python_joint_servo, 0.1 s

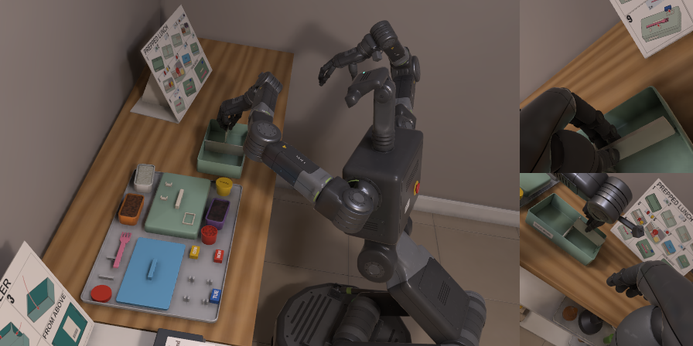R joints 140 76 -62 127 -64 103 -139, 311 -274 282, 0 -1 -100, 94 34 0, 96, tips 15 -12 123, 21 106 124, 4 106 125, -13 107 122, -28 104 102. L joints 113 -9 -92 63 60 -95 93, 616 -94 89, 5 4 -100, -91 -40 -6, 0, tips 15 -40 125, 24 -53 126, 6 -55 125, -11 -43 56, -22 -42 51. Torso joints 145. Base. Camera -129 1528 1321, 27 -73 -62, -89 -44 12
right.servo_j([2.445, 1.319, -1.086, 2.213, -1.121, 1.806, -2.424])
right.gripper.move(0.096)
right.move_thumb(0.015, -0.012, 0.123)
right.move_index(0.021, 0.106, 0.124)
right.move_middle(0.004, 0.106, 0.125)
right.move_ring(-0.013, 0.107, 0.122)
right.move_little(-0.028, 0.104, 0.102)
left.servo_j([1.976, -0.152, -1.608, 1.104, 1.051, -1.662, 1.625])
left.gripper.move(0.000)
left.move_thumb(0.015, -0.040, 0.125)
left.move_index(0.024, -0.053, 0.126)
left.move_middle(0.006, -0.055, 0.125)
left.move_ring(-0.011, -0.043, 0.056)
left.move_little(-0.022, -0.042, 0.051)
torso.move(0.145)
base.move(0.000, 0.000, 0.000)

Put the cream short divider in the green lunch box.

left.servo_j([1.974, -0.160, -1.606, 1.094, 1.049, -1.658, 1.626])
left.move_thumb(0.018, -0.063, 0.115)
left.move_index(0.021, -0.040, 0.121)
left.move_middle(0.005, -0.044, 0.120)
left.move_ring(-0.011, -0.043, 0.055)
left.move_little(-0.022, -0.041, 0.051)
